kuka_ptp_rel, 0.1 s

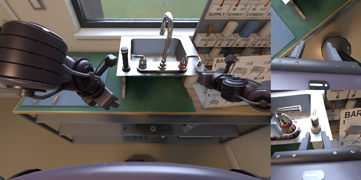R joints 17 95 -35 130 -12 -37 101, 542 -326 245, 89 0 -46, 0 -100 1, 30. L joints 129 45 -101 142 -72 10 146, 359 92 282, 31 -15 -94, -68 -73 -11, 60. Torso joints 763. Base. Head 0 53. Camera 128 -2 645, 60 0 -80, 0 -100 0

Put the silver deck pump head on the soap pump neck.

R: PTP_REL {A1 0.04, A2 0.78, A3 -0.28, A4 0.36, A5 0.40, A6 0.17, A7 0.37}
L: PTP_REL {A1 -0.02, A2 -0.11, A3 0.00, A4 -0.02, A5 0.01, A6 -0.03, A7 0.07}
